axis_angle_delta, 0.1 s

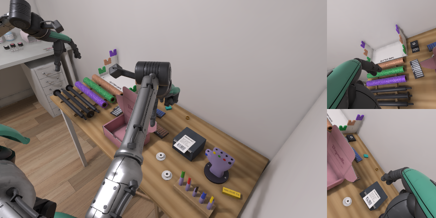R 381 -456 365, 0 0 -100, 100 0 0, 96, tips 15 -12 123, 23 106 124, 6 106 125, -10 40 66, -21 39 60. L 495 -41 399, 0 0 -100, -100 0 0, 96, tips 15 12 123, 23 -106 124, 6 -106 125, -10 -40 67, -21 -39 59. Base. Camera -49 -582 761, 73 19 -66, 29 -95 5

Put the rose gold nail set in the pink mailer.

right position: 0.1 0.0 0.0; rotation: 0.12 0.97 0.21 0.1; thumb: 0.0 0.0 0.0; index: -0.1 0.0 0.0; middle: -0.1 0.0 0.0; ring: 0.0 0.0 0.0; little: 0.0 0.0 0.0
left position: 0.1 0.0 0.0; rotation: 0.19 0.97 -0.13 0.1; thumb: 0.0 0.0 0.0; index: -0.1 0.0 0.0; middle: 0.0 0.0 0.0; ring: 0.0 0.0 0.0; little: 0.0 0.0 0.0
base: 3.6 -3.3 5.1
